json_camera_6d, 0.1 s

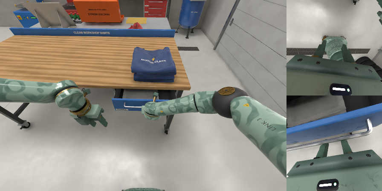R 48 92 735, 2 11 99, 100 3 -2, 39. L -201 129 520, 21 64 74, 97 -5 -23, 50. Base. Head 0 49. Camera 1337, 0 -66 -75
{"right": {"position": [0.048, 0.092, 0.735], "rotation": [0.027, -0.994, 0.107, 0.999, 0.025, -0.020], "gripper": 0.039}, "left": {"position": [-0.201, 0.129, 0.520], "rotation": [0.112, -0.766, 0.633, 0.972, -0.048, -0.231], "gripper": 0.050}, "base": [0.000, 0.000, 0.000], "head": [0.001, 0.850]}

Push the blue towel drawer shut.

{"right": {"position": [0.047, 0.079, 0.746], "rotation": [0.020, -0.996, 0.081, 1.000, 0.019, -0.014], "gripper": 0.039}, "left": {"position": [-0.201, 0.129, 0.521], "rotation": [0.113, -0.765, 0.634, 0.972, -0.049, -0.231], "gripper": 0.050}, "base": [0.000, 0.000, 0.000], "head": [0.000, 0.850]}
